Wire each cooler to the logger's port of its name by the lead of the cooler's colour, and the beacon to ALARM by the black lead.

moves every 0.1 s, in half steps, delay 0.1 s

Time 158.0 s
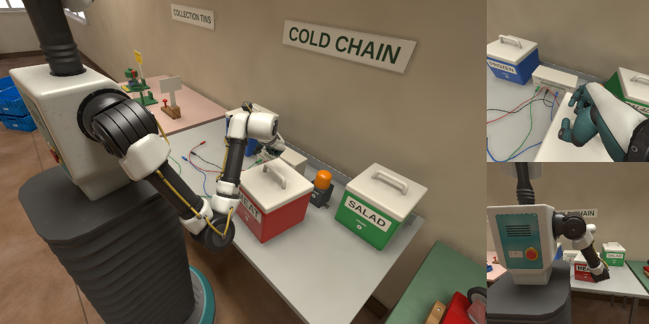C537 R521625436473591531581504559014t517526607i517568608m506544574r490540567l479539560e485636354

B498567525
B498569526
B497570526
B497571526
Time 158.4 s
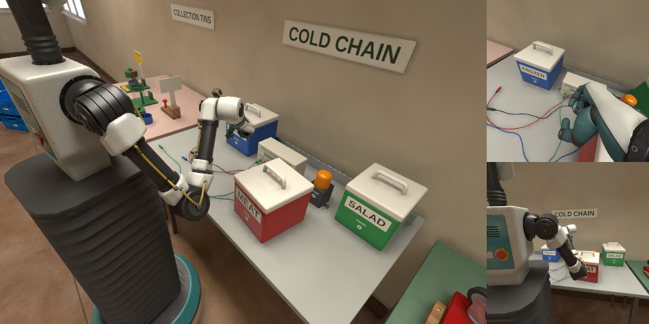C537 R495625463470591529576504565014t517526607i517568608m506544574r490540567l479539560e465636378

B497571527
B497571527
B498570526
B498569526
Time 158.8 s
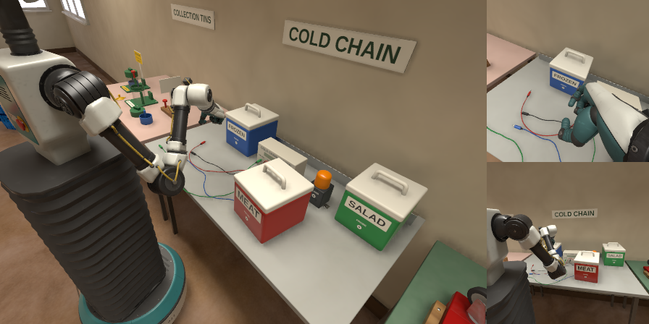C537 R465625489468591527571504571014t517526607i517568608m506544574r490540567l479539560e442636402

B497568526
B497566525
B498564524
B498562523
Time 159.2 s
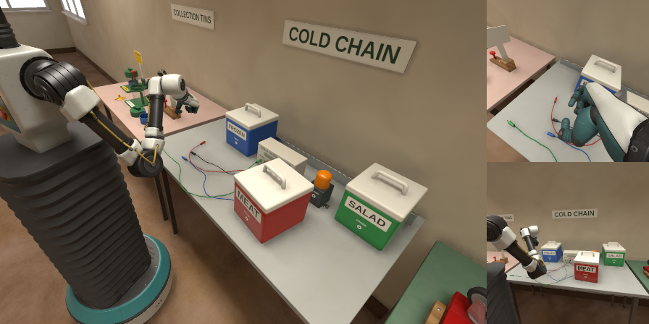C537 R435625511466591524565504576014t517526607i517568608m506544574r490540567l479539560e419635422

B498558522
B498556521
B499553520
B499548518
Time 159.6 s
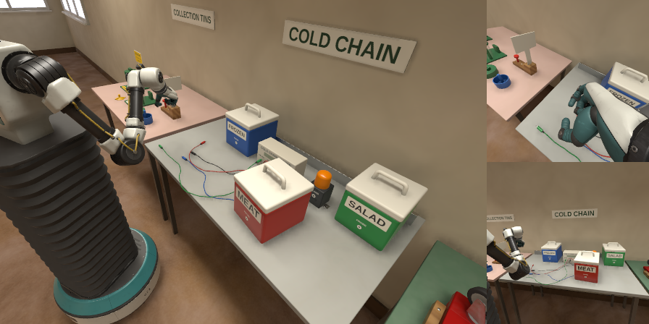C537 R407625529465591522560504580014t517526607i517568608m506544574r490540567l479539560e397635439

B499544517
B499540515
B499535513
B499530511
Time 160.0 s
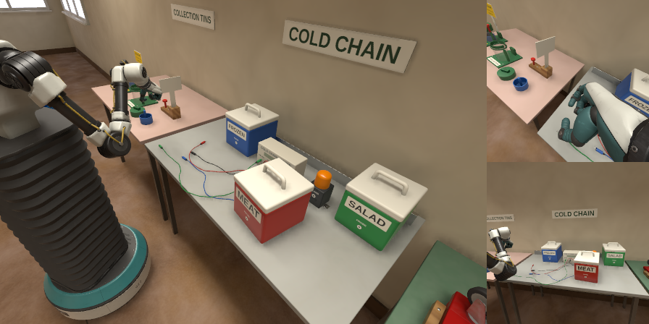C537 R386625541464591520556504583014t517526607i517568608m506544574r490540567l479539560e379635451

B499525509
B500520507
B500514506
B500509504
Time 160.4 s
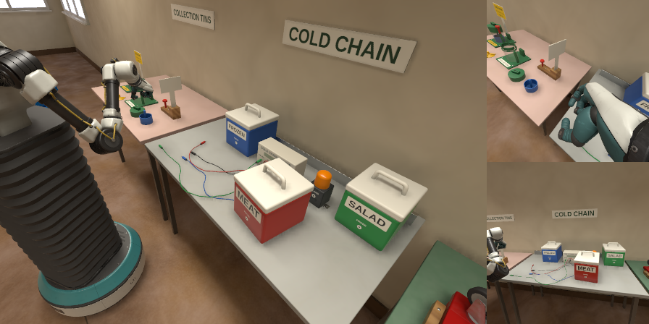C537 R374625546463591519554504584014t517526607i517568608m506544574r490540567l479539560e369635457

hold
hold
hold
R512532506501508502500
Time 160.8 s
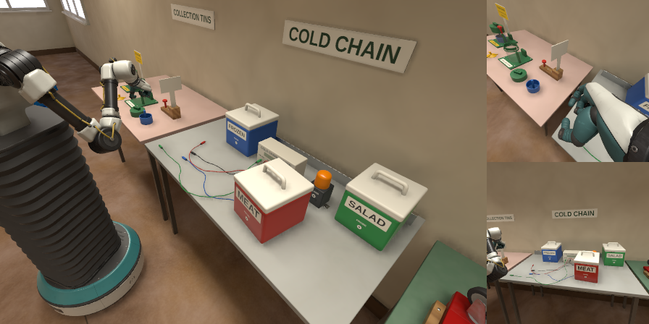C537 R373625547463591519553504584014t517526607i517568608m506544574r490540567l479539560e367635459

R524566514504516505500
R533594510502520506500
R540606502502522503500
R543612489502520499500
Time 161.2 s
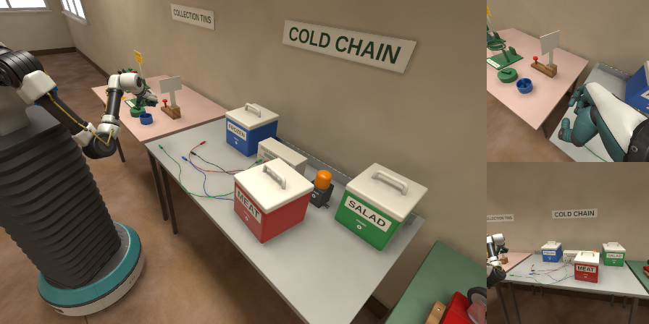C537 R379640549462589524562505578014t517526607i517568608m506544574r490540567l479539560e363638453

R541612481500518497500
R535612470498518494500
R530608464499516493500
R524598459498512491500
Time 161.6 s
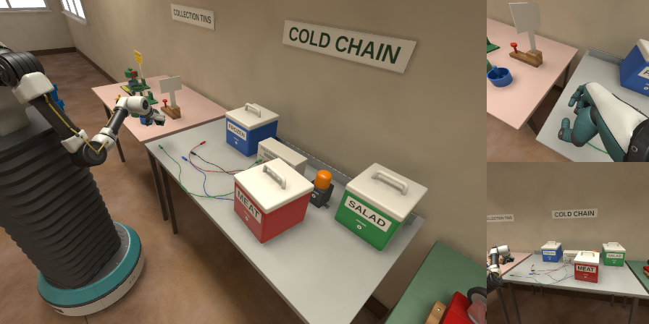C537 R388664544468590529572503569014t517526607i517568608m506544574r490540567l479539560e357640442

R519590457497510492500
R515572460497506492500
R508552468498504494500
R502526483499502496500
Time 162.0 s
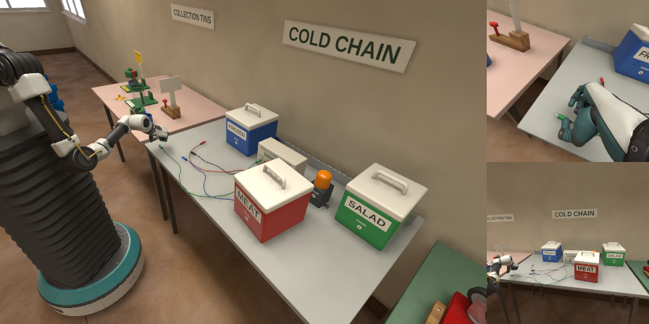C537 R392682536474592529576501565014t517526607i517568608m506544574r490540567l479539560e352641433

R499508496
hold
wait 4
R497496502
hold
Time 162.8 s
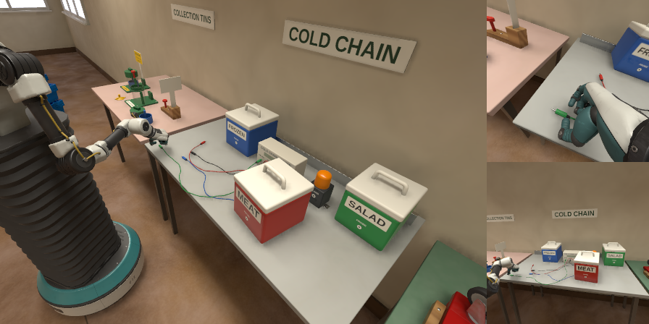C537 R393684534476593529576500565014t517526607i517568608m506544574r490540567l479539560e351641431

hold
hold
R502518509500502500500
R504536515499506498500
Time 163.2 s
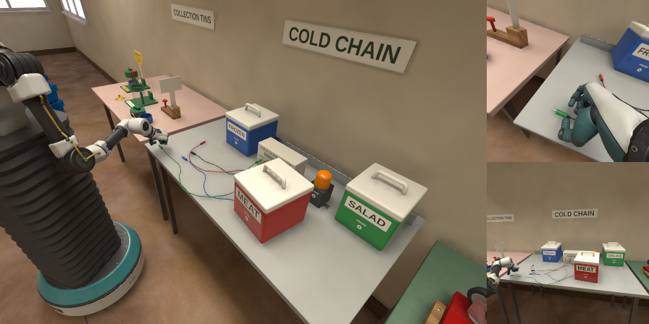C537 R392684534476593529576500565014t517526607i517568608m506544574r490540567l479539560e351641431

R502540516499506498500
R501536514500506500500
R502528509
R501520504
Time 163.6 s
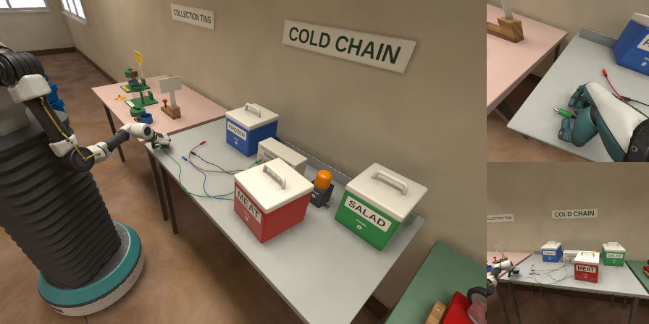C537 R393693537477593529579500561014t517526607i517568608m506544574r490540567l479539560e347643437

R500512500
R497508500
hold
hold
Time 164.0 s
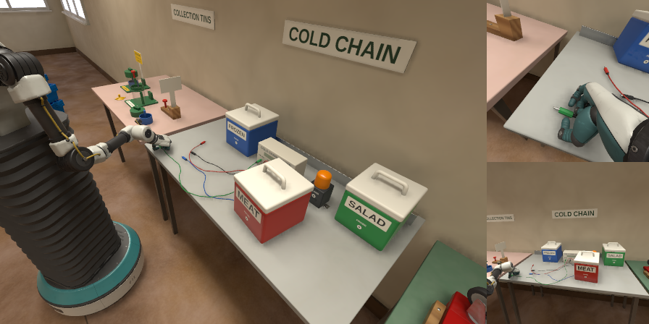C537 R394695538477593530579500561014t517527606i517568608m506544574r490540567l479539560e346644438

hold
Rt500505500i500495500
R499502498
hold
R499500498i501495500
hold
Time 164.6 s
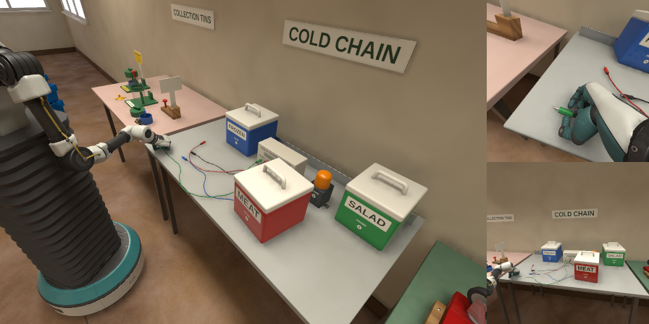C537 R394695537477593530579500561008t518531606i518564608m506544574r490540567l479539560e346644438

Rt500497500i501495500
Ri500495500
Ri500495500
Ri500495501
